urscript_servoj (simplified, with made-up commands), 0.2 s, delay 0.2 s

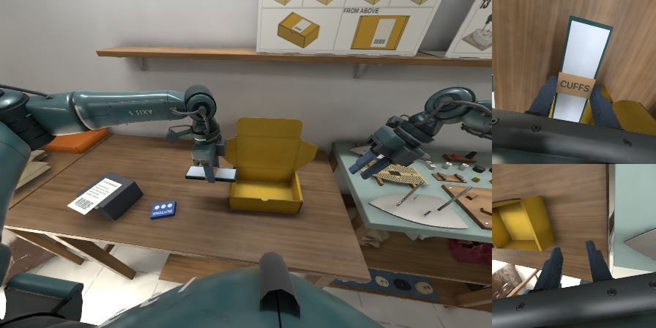R joints 105 60 -106 93 -60 76 -156, 477 -259 150, -3 42 -91, 7 -90 -42, 34. L joints 99 41 -97 106 -84 87 -24, 443 155 125, 0 0 -100, 100 3 0, 46. Torso joints 288. Base. Head 8 42. Camera 112 11 472, 74 10 -67, 14 -99 0
right: servoj([1.8402, 1.0442, -1.8555, 1.6209, -1.0446, 1.3194, -2.7273])
right: rq_move(176)
left: servoj([1.7201, 0.7166, -1.6913, 1.8482, -1.4705, 1.5129, -0.4138])
left: rq_move(149)
set_torso([0.288])
set_base([0.000, 0.000, 0.0000])
set_head([0.1379, 0.7342])

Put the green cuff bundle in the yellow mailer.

left: servoj([1.6828, 0.4069, -1.6703, 1.6546, -1.4715, 1.5044, -0.2750])
left: rq_move(159)
set_base([0.000, 0.000, 0.0002])
